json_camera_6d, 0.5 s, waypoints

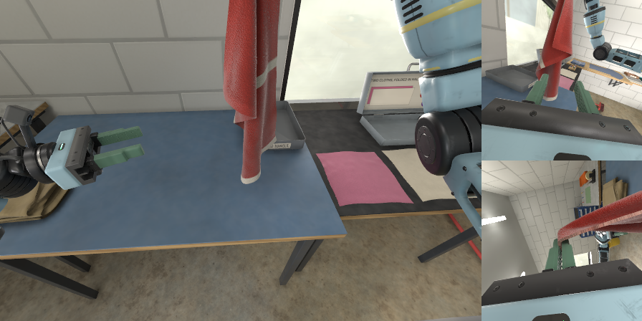R 38 -316 234, -100 3 8, 8 68 73, 4. L -201 -37 370, 92 -29 26, 39 65 -66, 50. Base. Head -4 45. Camera 1337, 0 -71 -71
{"right": {"position": [0.038, -0.316, 0.234], "rotation": [0.030, -0.729, 0.684, 0.077, 0.684, 0.725], "gripper": 0.004}, "left": {"position": [-0.201, -0.037, 0.370], "rotation": [-0.026, -0.707, -0.707, 0.386, 0.646, -0.659], "gripper": 0.050}, "base": [0.000, 0.000, 0.000], "head": [-0.070, 0.785]}

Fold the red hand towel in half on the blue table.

{"right": {"position": [0.033, -0.309, 0.229], "rotation": [-0.071, -0.759, 0.647, 0.091, 0.641, 0.762], "gripper": 0.006}, "left": {"position": [-0.196, -0.043, 0.379], "rotation": [-0.068, -0.696, -0.715, 0.281, 0.674, -0.683], "gripper": 0.050}, "base": [0.000, 0.000, 0.000], "head": [-0.070, 0.785]}
